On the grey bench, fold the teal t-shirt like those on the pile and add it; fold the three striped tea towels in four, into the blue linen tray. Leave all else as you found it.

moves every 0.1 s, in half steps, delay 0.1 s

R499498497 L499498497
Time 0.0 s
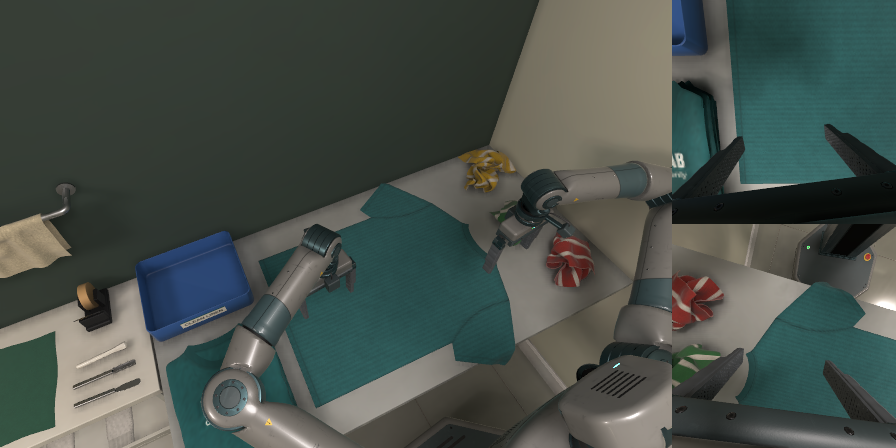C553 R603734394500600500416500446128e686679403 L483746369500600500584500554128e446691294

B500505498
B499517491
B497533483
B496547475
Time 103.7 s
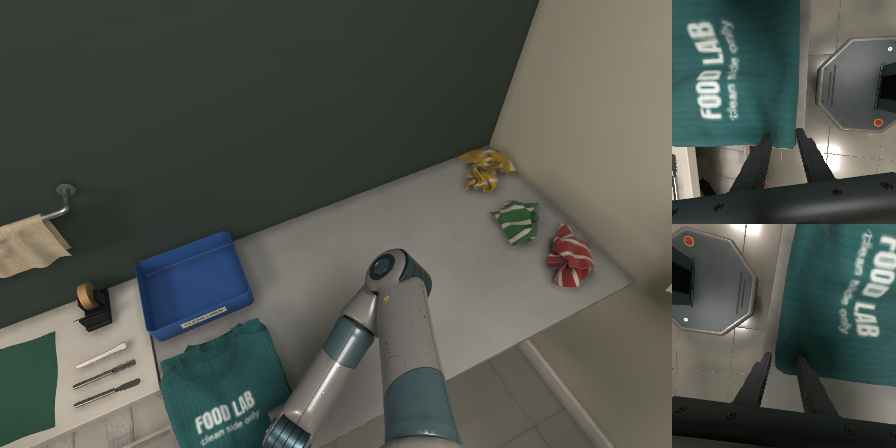C553 R465763291492598517455481588040e521670341 L414763267492598517556519420040e337677257

R502474492489500495500e505466509 L503476495489500495500
R502460496485500493500e509446513 L502462496485500493500
R502448501484498492503e514434513 L498448499482498492503
R500442509485494493500e518426513 L495440506486494491500
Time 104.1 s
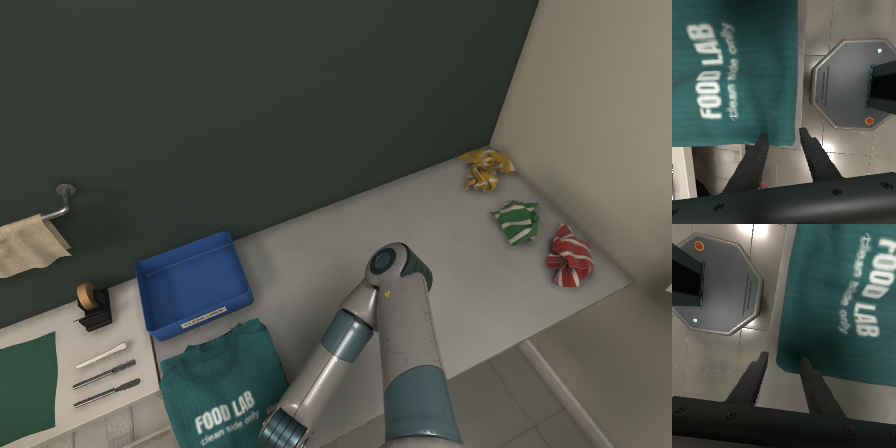C553 R465759290495599512455487588050e522665342 L414760266494599512557513419050e336674257

R499434517487488494507e521414512 L490434513488488492507
R499420530487480494500 L481422522488480492500
R502408543488472492500 L473408529487472494500
R505408551492464494500 L467404533491466496500
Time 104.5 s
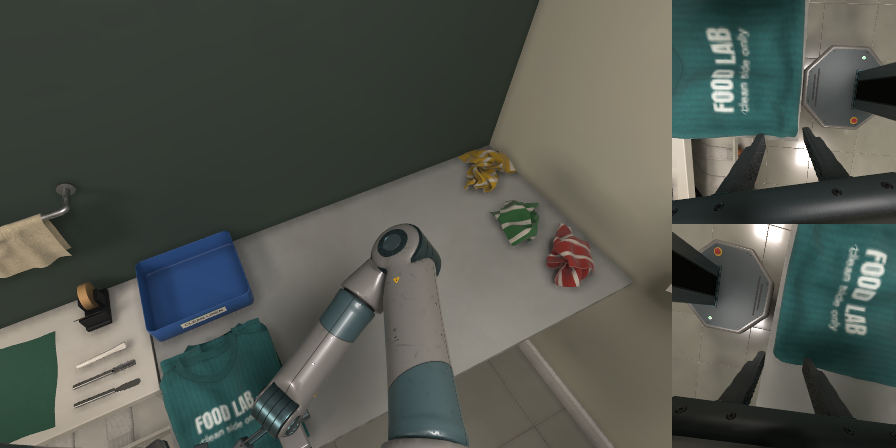C553 R465749292498600504450495586060e524652344 L412749268498600504561505421060e332664256

R509416553495460497500 L464410534495462497500
R515424553498458499500 L463416533498458499500
R520428556500456500503e558418485 L461420532500458500504
R525430556500456500500e559426481 L461424532500458500500
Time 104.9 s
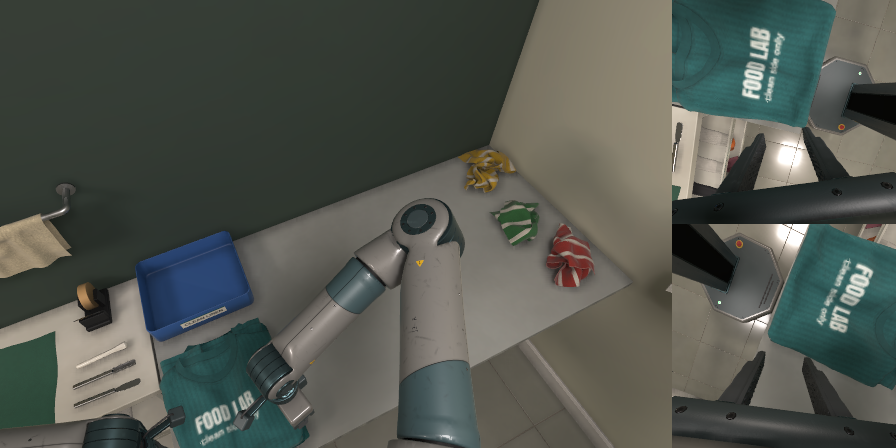C553 R466736301500600500433500574060e533636343 L407735274500600500576500435060e326652252

R529434557500456500503 L459426532500458500500
R532438559500456500500 L457430531500458500500
R536440561500456500500 L456432528500458500500
R540444561503454499500 L457434526502458501500
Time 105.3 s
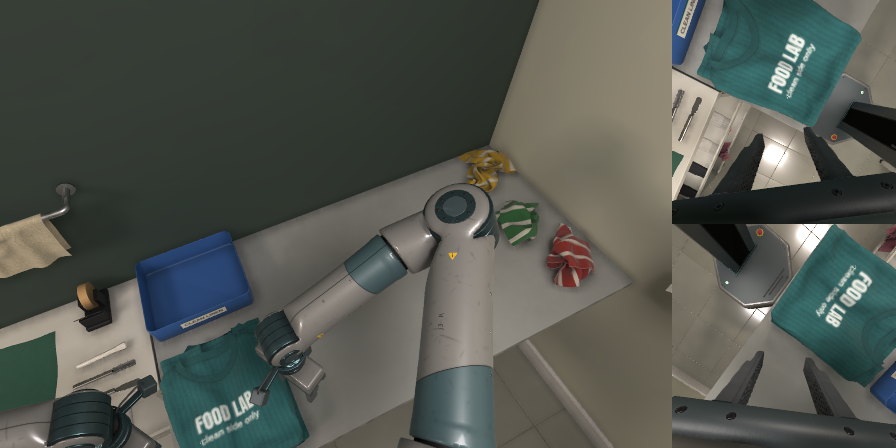C553 R470725311499600499417500556064e544625340 L400723279500600500589500455064e322644248

R545448560503456499503 L457438526500458500503e481456469
R549452560501456498500 L456444524500458500500
R555458561500456500500e578486465 L454450523500458500504
R561462564500456500500 L452456522500458500500
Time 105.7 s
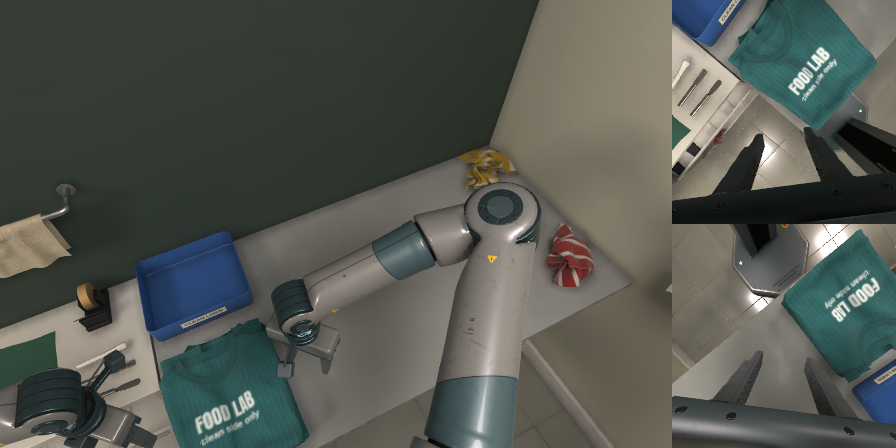C553 R477717321500600500406500534067e556621335 L393713284501600500597500477064e319637242

R565468563500454500500 L451460521501458503506
R571476561501456498500 L450470518499458502500
R570480559503458499503 L453476516500460500500
R563488549503464499500 L459484512500466500500
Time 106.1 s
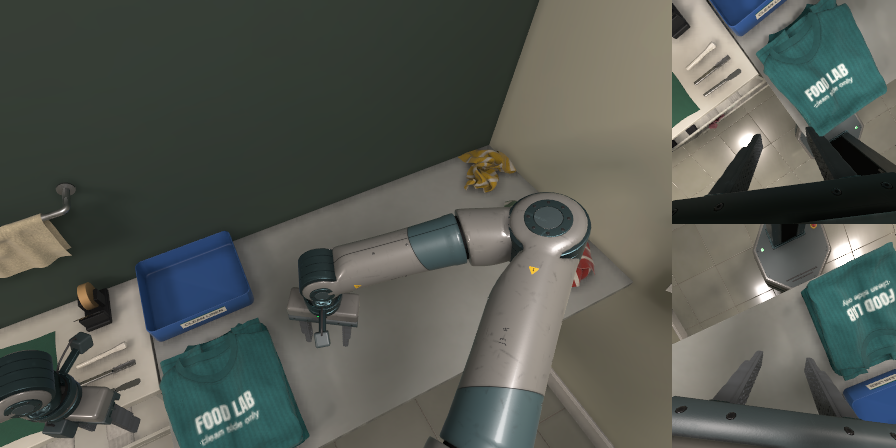C553 R487711331499600499400499510067e570620329 L385707287500600500600500500070e317633238

R549492538503472499500 L468490507500474500500
R530496521501482498500 L479494501
hold
R504498502
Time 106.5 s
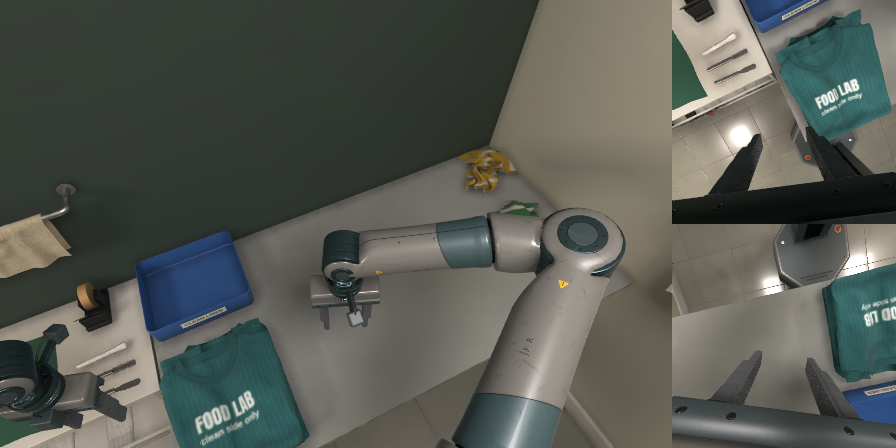C553 R496710338499600500400499492070e578623324 L380705289500600500599500516070e315632234

hold
hold
hold
hold
hold
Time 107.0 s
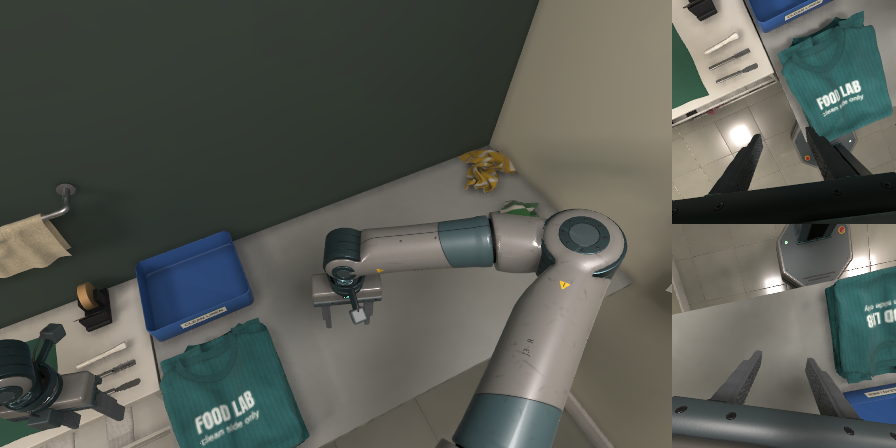C553 R497710339500600500400500491070e578623324 L379705289500600500599500517070e315632234

hold
hold
R499498497
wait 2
B500499500
B501494500
B502486500
B504476500
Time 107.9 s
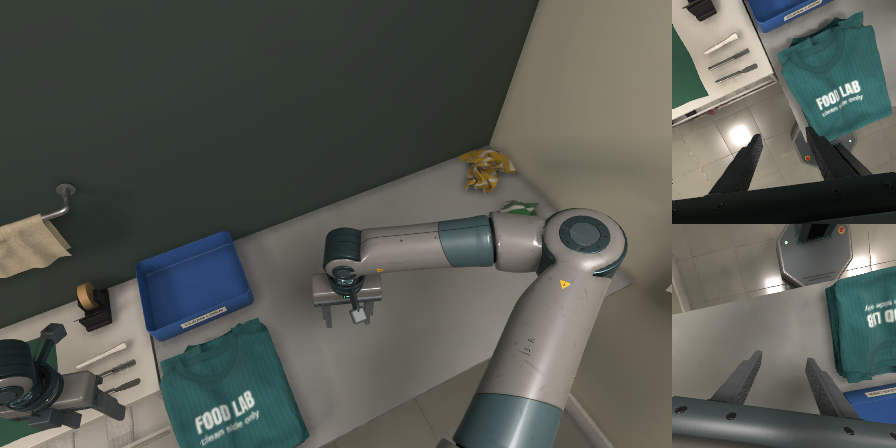C553 R497709339500600500400500491070e579623325 L380705290500600500599500517070e315632234

L507498503 B505466500
B507457500
B508449500
B509443501
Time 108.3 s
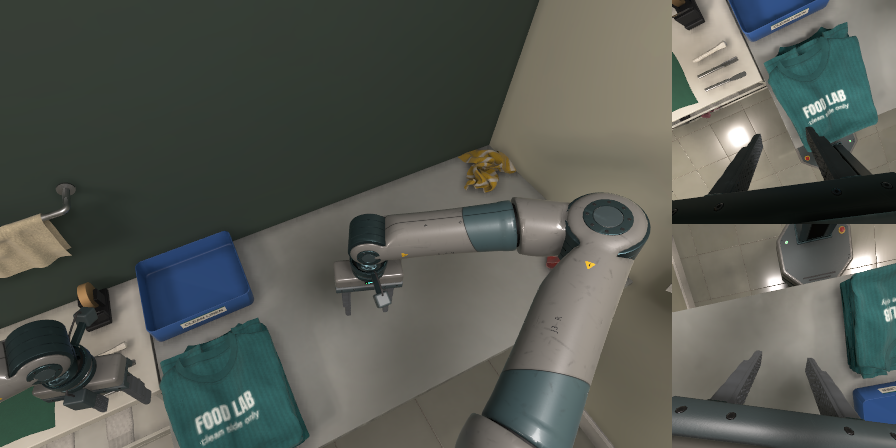C553 R510710348500600500400500491070e590623332 L392705298500600500599500517070e326632242

B510438501
B510434500
B511431500
B511429500
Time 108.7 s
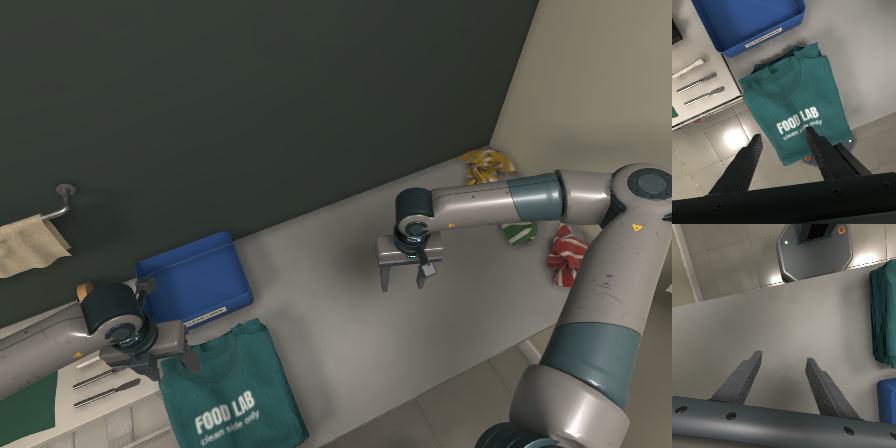C553 R531710362500600500400500491070e610623346 L414705313500600500599500517070e347632255

B512428500
B511429500
B511431500
B510434500
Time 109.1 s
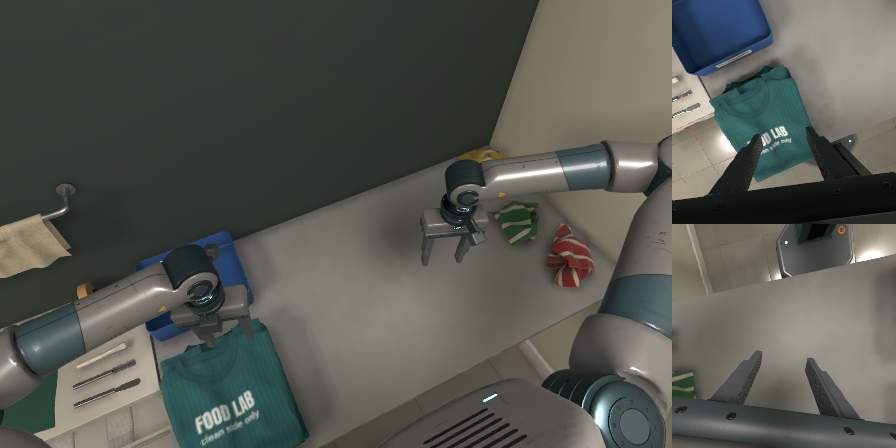C553 R556710380500600500400500491070e635623363 L439705330500600500599500517070e371632272

B510439500
B509446501
B507453500
B506460500
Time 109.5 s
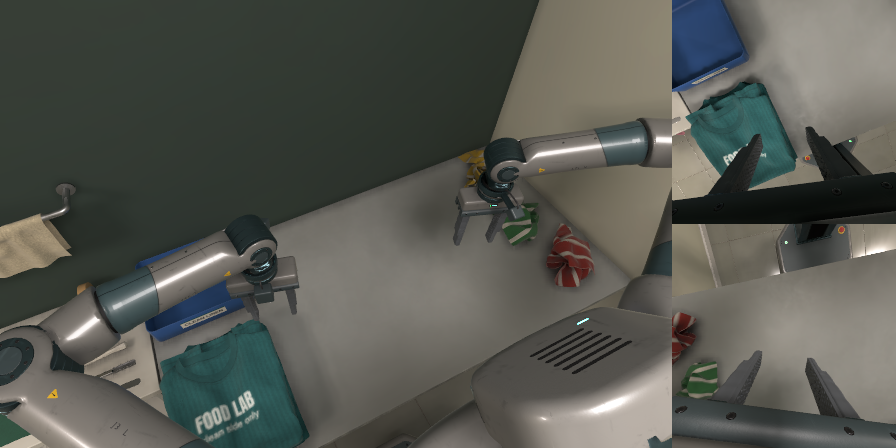C553 R577710393500600500400500491070e656623377 L459704344500600500599500517070e393632286

B505468500
B504478500
B502488500
hold
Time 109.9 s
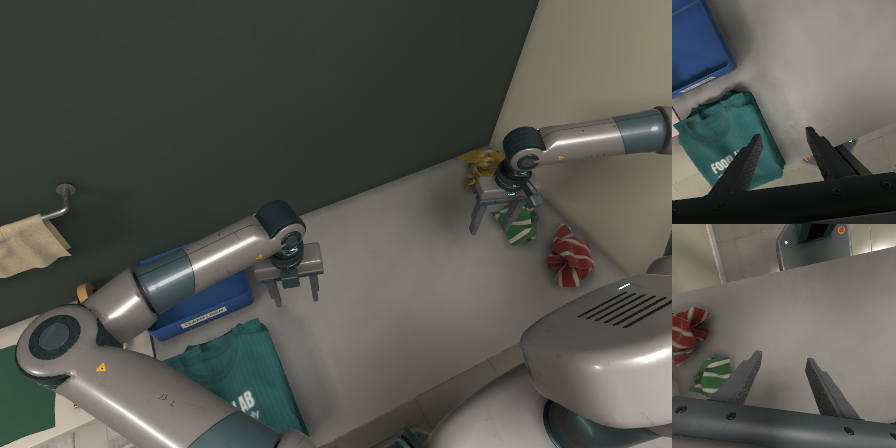C553 R587710400500600500400500491070e667623385 L469704350500600500599500517070e404632294

hold
hold
hold
hold
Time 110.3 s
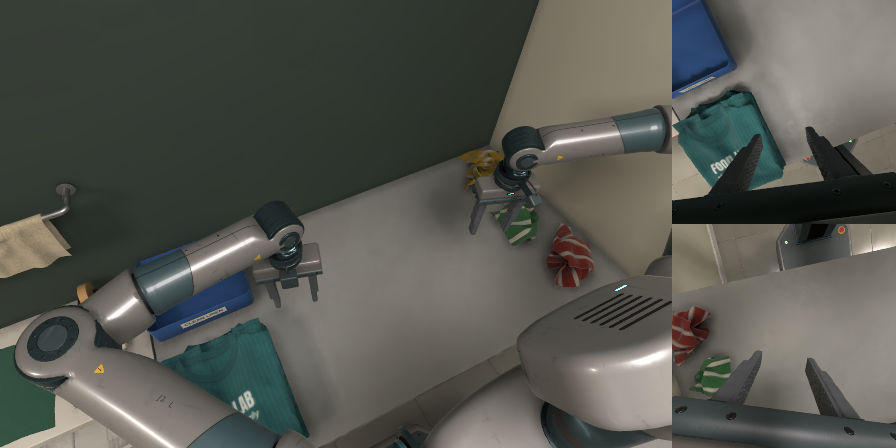C553 R586709400500600500400500490070e668623386 L468705350500600500598500517070e405632294

hold
hold
hold
hold
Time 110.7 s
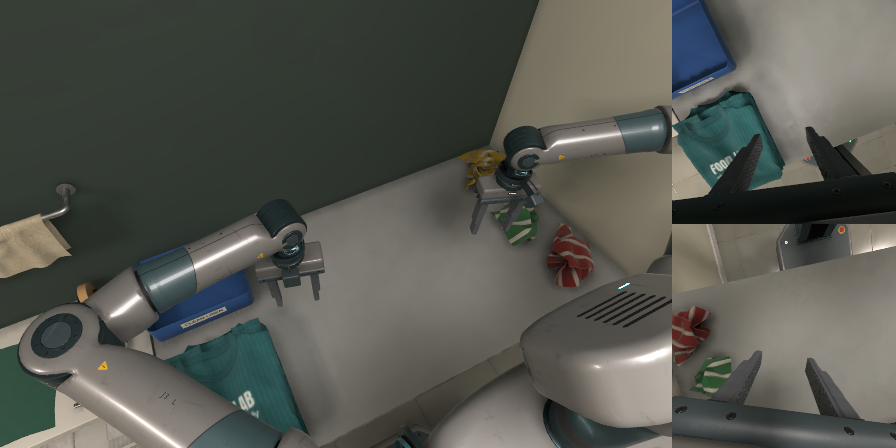C553 R587710400500600500400500491070e668623385 L469705350500600500599500517070e405632295

R512500493503496495497
R530504488506492487500
R555512482508488479497
R572520478511484472494
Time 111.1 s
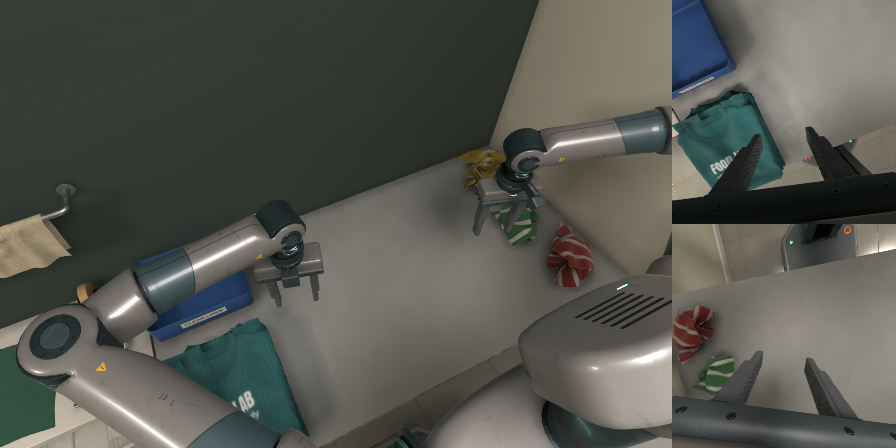C553 R589710399504600501401504488064e668623385 L469705350500600500599500517070e405632295

R582526476512482466500
R587532479512480464496
R588536482513480462500e498526508
R589542484513478462496e503544508
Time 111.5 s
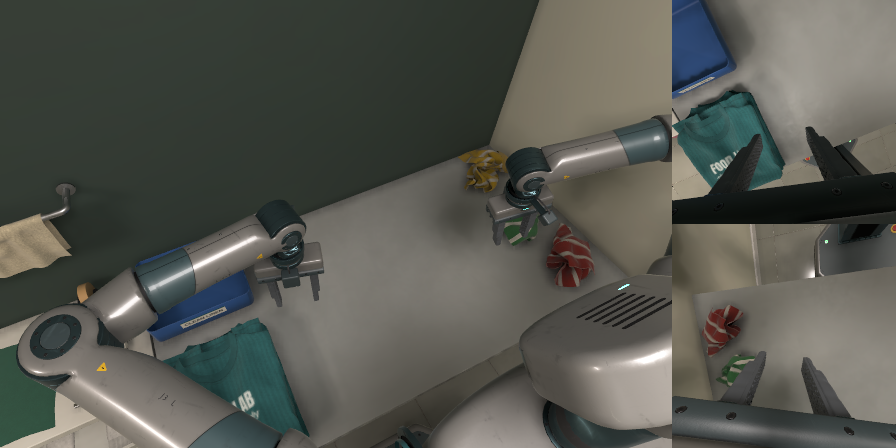C553 R602715396521597509405522479057e669624385 L469705350500600500598500517070e405632295

R587546488513478462500e499548511
R587548492514478465497
R586552496514480465500
R585554498514480465496
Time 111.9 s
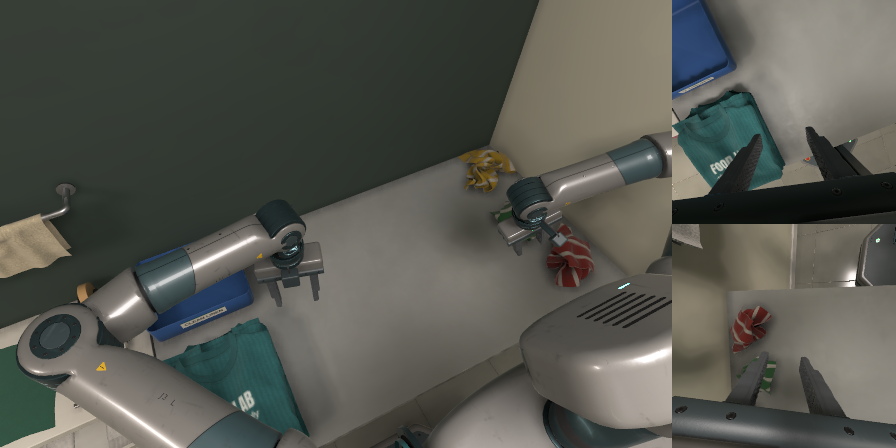C553 R616723395538590520414542470050e670631386 L469705350500600500598500517070e405632295

R584558500513480462500
R584560504513478462496
R583562508513478462500
R583564510514480465497e490564507
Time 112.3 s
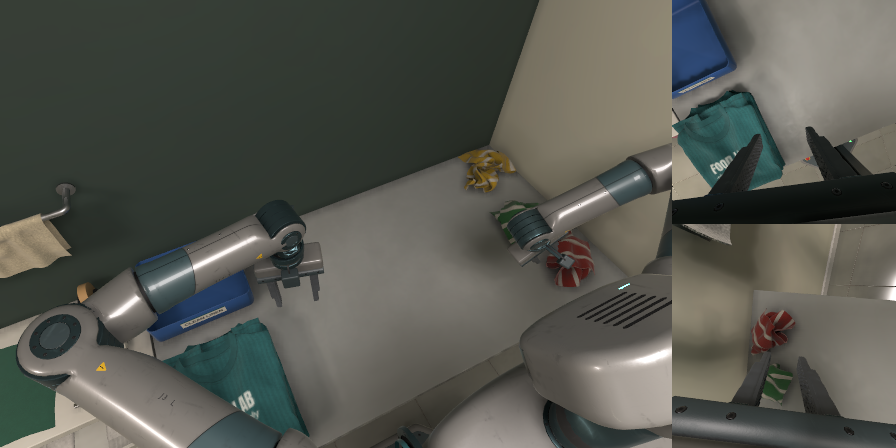C553 R630732395552579531429561465042e668638388 L469705350500600500598500517070e405632295

R580566513513480468500e499574497
R582570514511484472500e518576486
R581580516507488481500e534576470
R577588519505494489497e544566463
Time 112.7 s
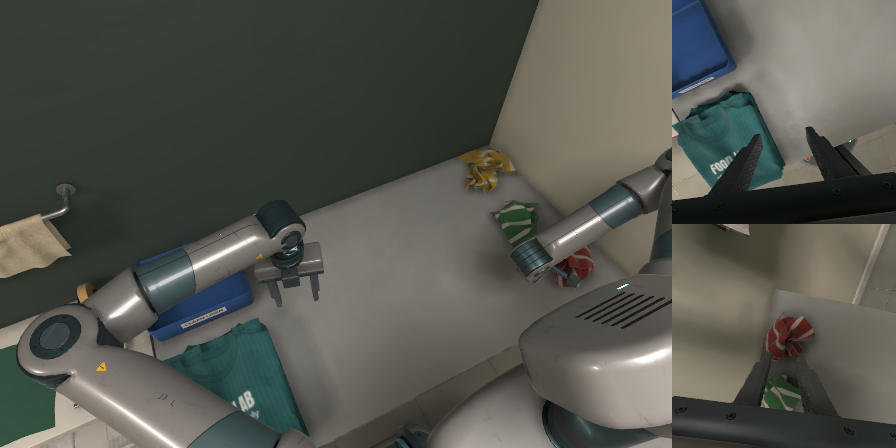C553 R643744398562567542444575463039e668648388 L469705350500600500599500517070e405632295

R568582516e543556460
R551566513e536542466
R532540508
hold
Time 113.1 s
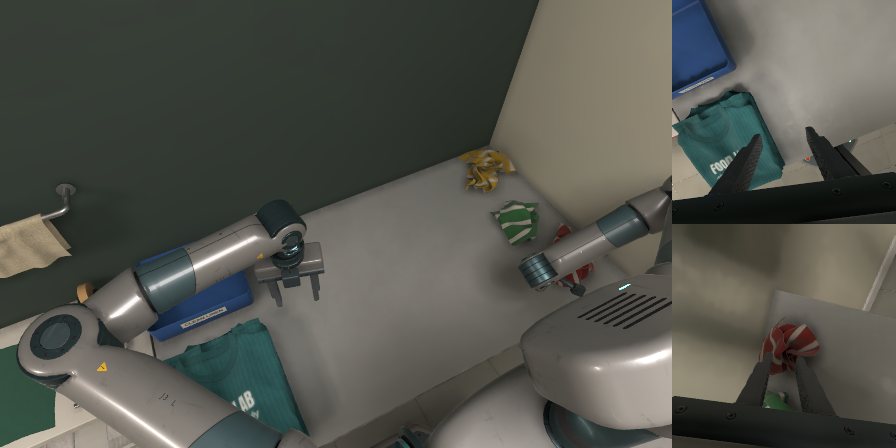C553 R653756401563564544448577464036e674658382 L469704350500600500598500517070e405632295

hold
hold
hold
R500498496
hold
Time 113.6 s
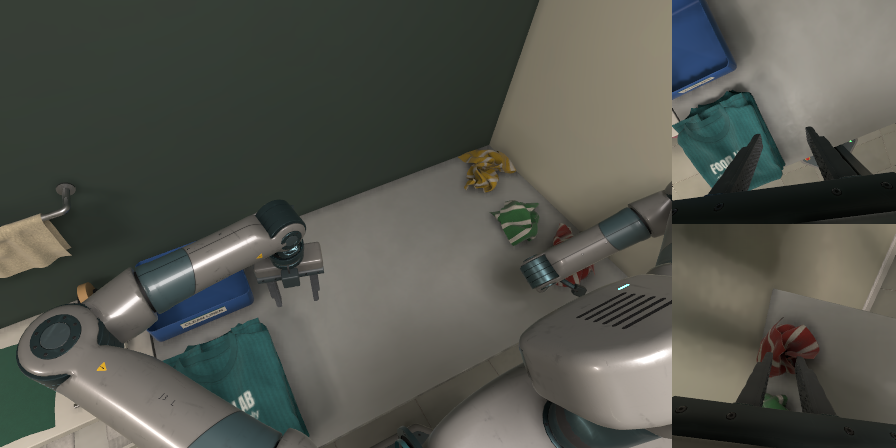C553 R654758401563564544447577463036e676660380 L469705350500600500598500517070e405632295

hold
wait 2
R504500500
R512504503
R521510508
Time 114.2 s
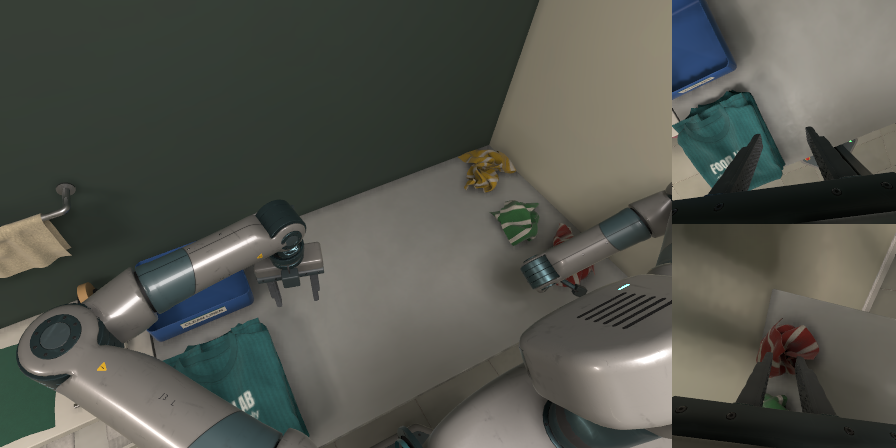C553 R655758401563564544447577463036e676660380 L469705350500600500599500517070e405632295

R525514512500500500497e516506485
R529520514
R529522514
R525526512e512510488
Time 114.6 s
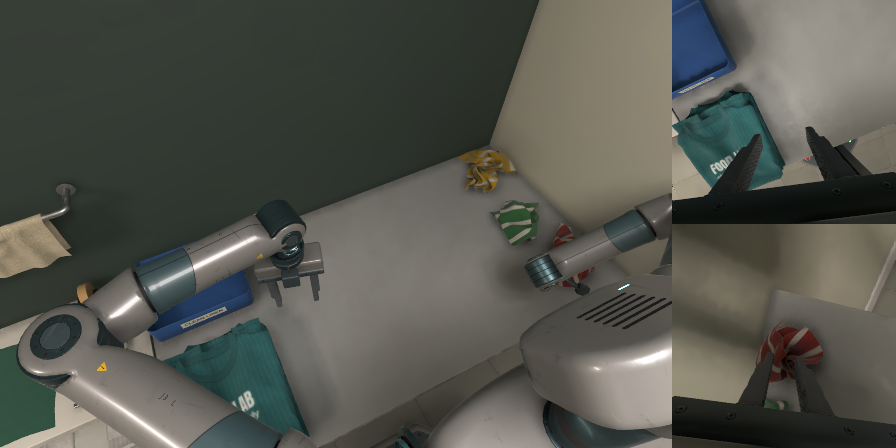C553 R659761403563564544447577463033e678660378 L469705350500600500599500517070e405632295

R524528511e511518485
R524526511
R528522511
R531512514
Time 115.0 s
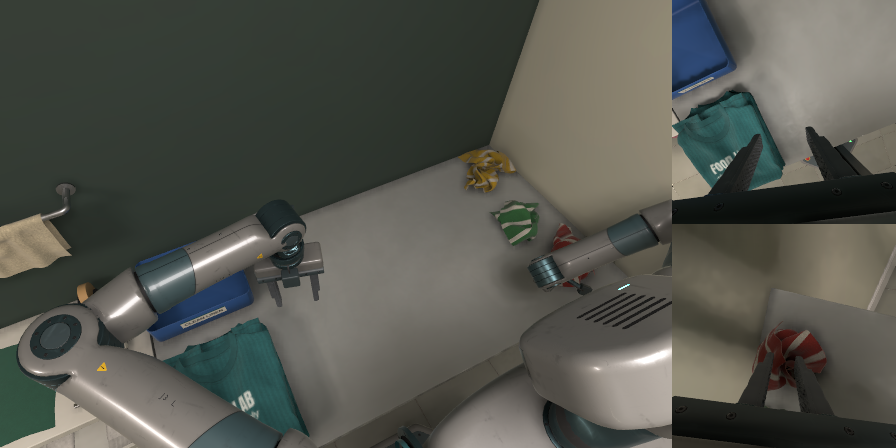C553 R663766406563564544447577463033e680662376 L469705350500600500599500517070e405632295

R532506517
R527502517
R520498514
R512498508
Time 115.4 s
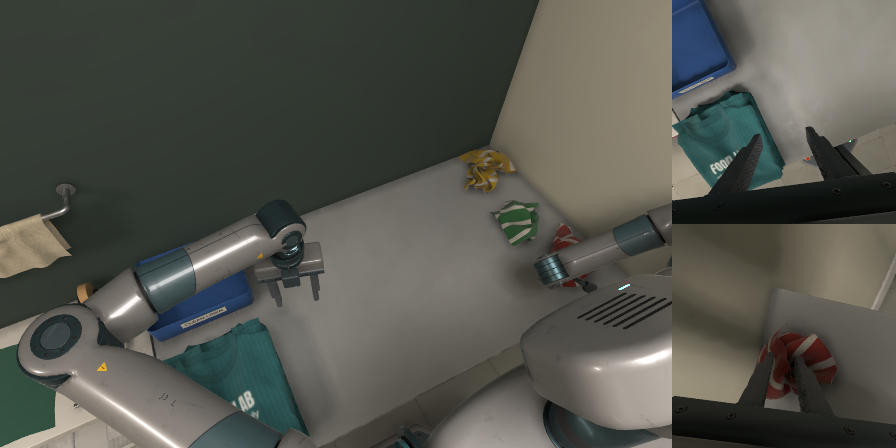C553 R668767409563564544447577463033e683662374 L469705350500600500598500517070e405632295

hold
hold
hold
R504496502500498500493
R505496504499498502482
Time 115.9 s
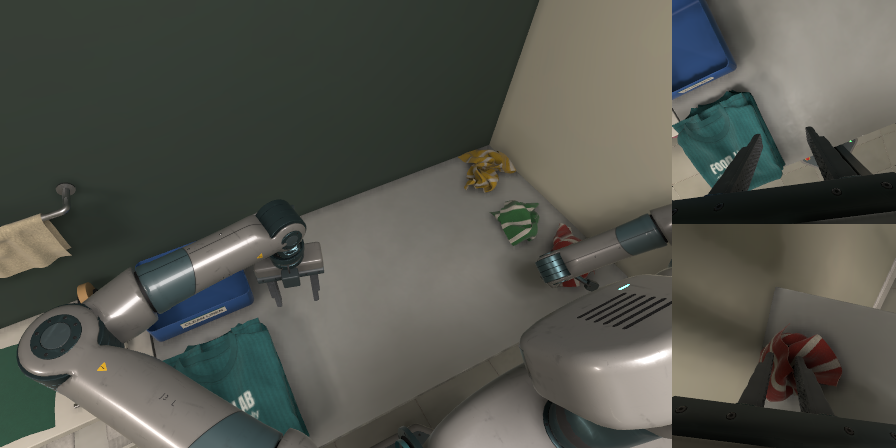C553 R669767409563564544447577463033e684661373 L469705350500600500598500517070e405632295

R506496505
R505498504500500500500
hold
hold
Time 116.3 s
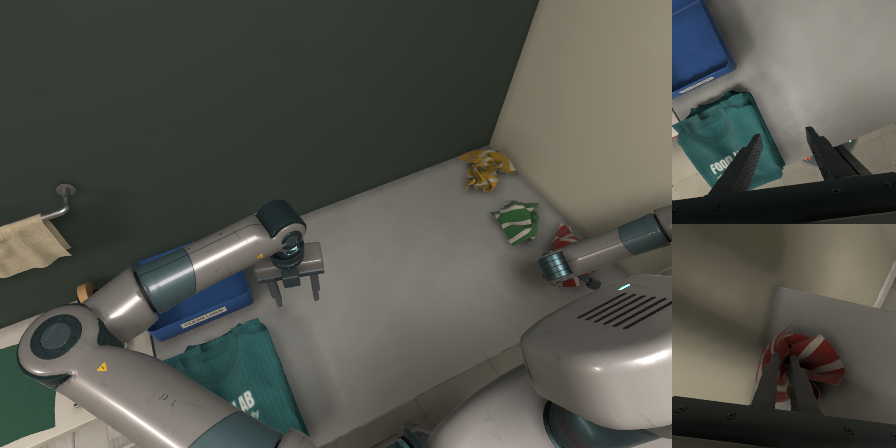C553 R670767410562565544447576463015e685660372 L469705350500600500599500517070e405632295

hold
R499496497500500500492
R499496497500500500492
R501496498500500500493
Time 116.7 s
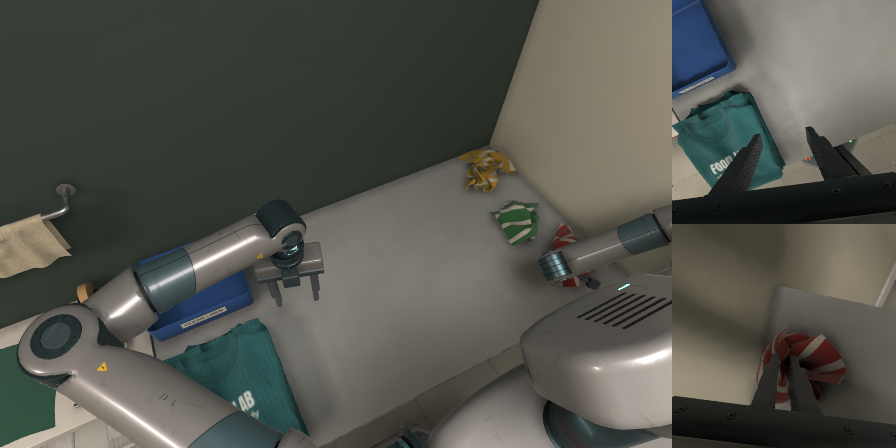C553 R670767411562564544447576463013e684661373 L469705350500600500598500517070e405632295

hold
R501498498500500500495
R499498497
hold
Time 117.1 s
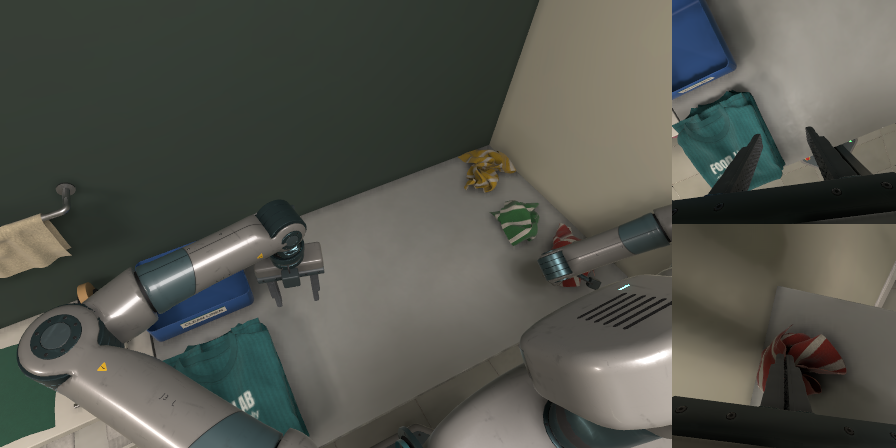C553 R670767411562565544447576463002e684660372 L469705350500600500599500517070e405632295

hold
R497496496
R495484496
R492470494
R484448492499500502500
R476432489497502505500
R469422490497504512500
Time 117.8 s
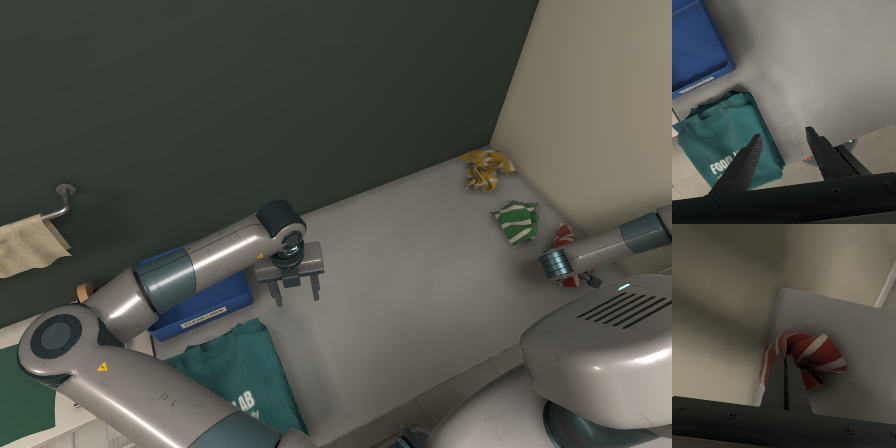C553 R669764410562565544447576462002e686659371 L469705350500600500598500517070e405632295

R465420490495504515500
R460420495493504519500
R459424498492504518500
R462434502492504516500
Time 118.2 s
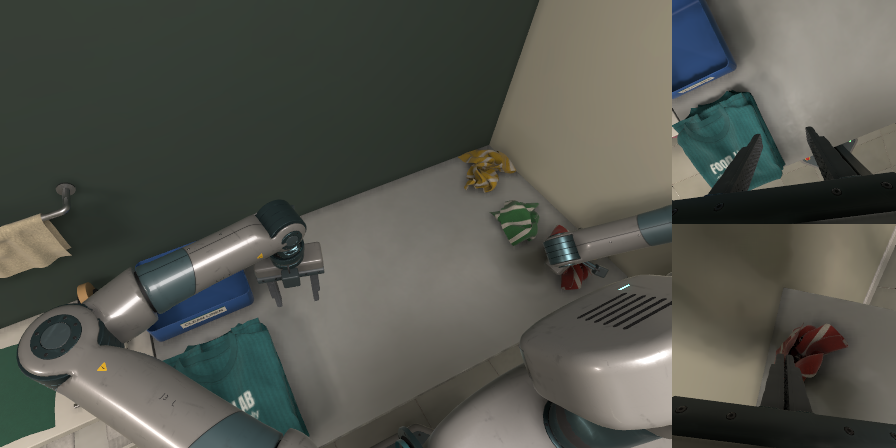C553 R664752409558571541441571461002e691653366 L469705350500600500598500517070e405632295

R466450502494504513500
R479468501
hold
R496492498
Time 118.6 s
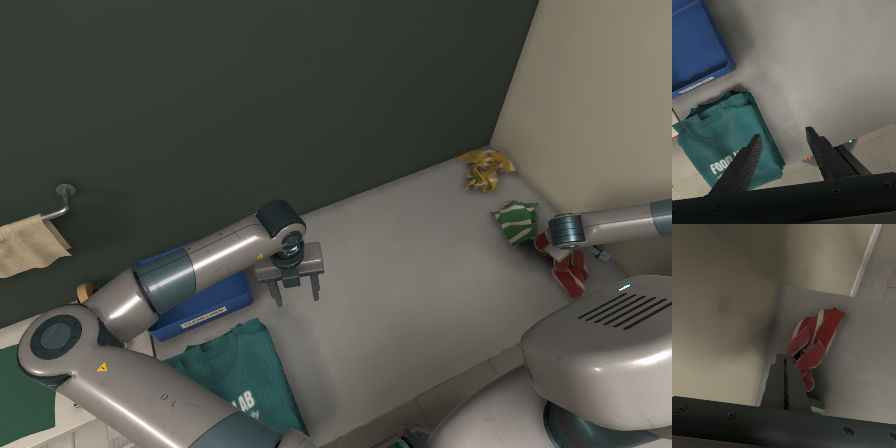C553 R658743410553576537435564460002e694650364 L469705350500600500598500517070e405632295

hold
hold
hold
hold
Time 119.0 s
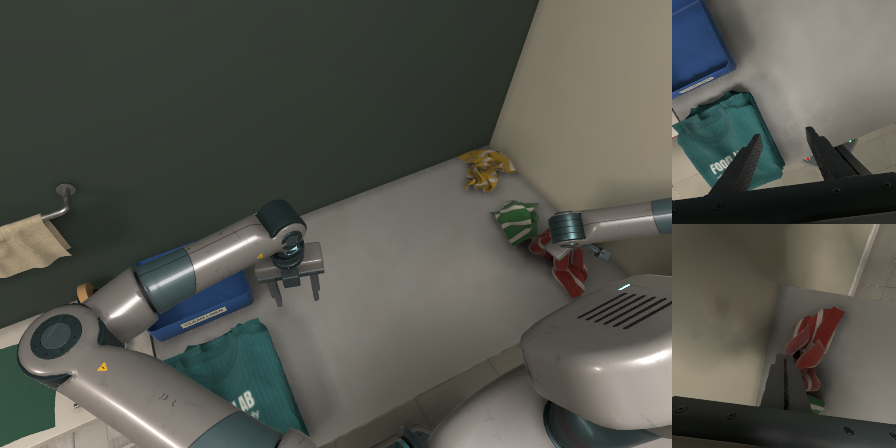C553 R658742410553577537434564460002e694649364 L469705350500600500599500517070e405632295

hold
R498498499
hold
hold
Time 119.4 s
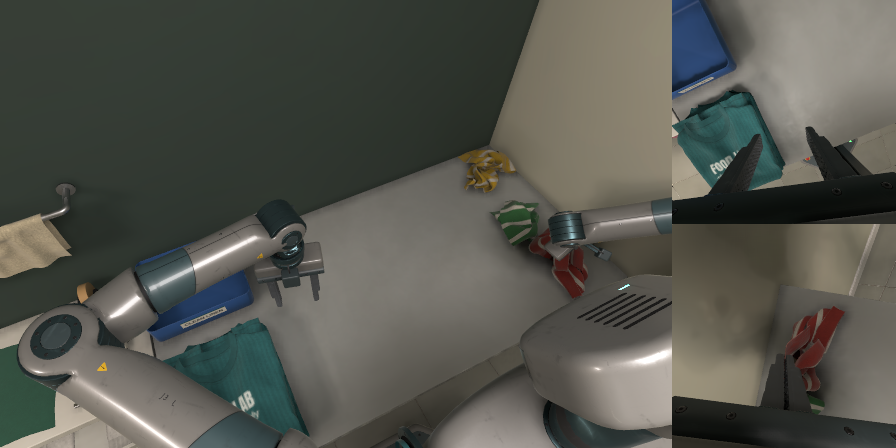C553 R658742410553577537434564460002e694650364 L469705350500600500599500517070e405632295

hold
hold
R493486497500504504500 L499500497501494498500
R484472497498508508500 L500500500501488494500
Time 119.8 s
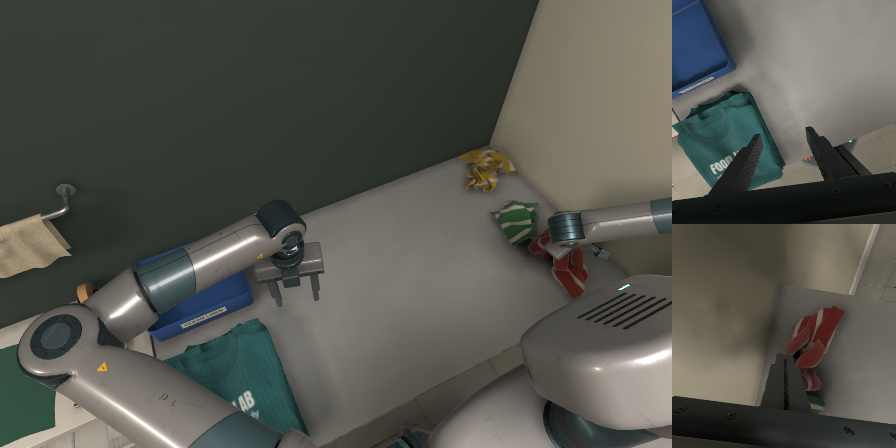C553 R658742410553577537434564460002e694650364 L469705350500600500598500517070e405632295

R473452496499514513500 L499502502502480490500
R464438496498518514500 L500502504502474486500
R456430495499520517500 L500504504503470484500
R452428495499522517500 L499504506503468484500
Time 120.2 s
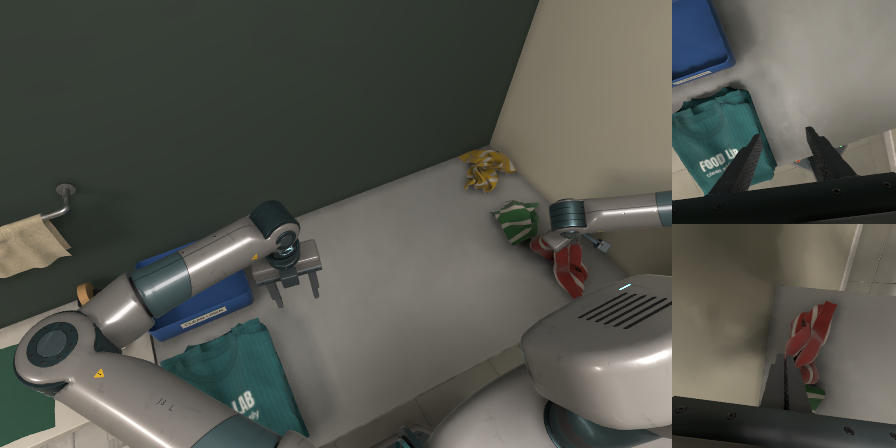C553 R654735410550580532428559465002e694648363 L469705351505600501596495528070e404634293

R449428496499522517500 L499504506503466484500
R449428496498524519500 L501504507504466482500
R447428495498524519500e483476523 L502504505504466482500
R445428494498524519500e482474525 L502504505504466482500
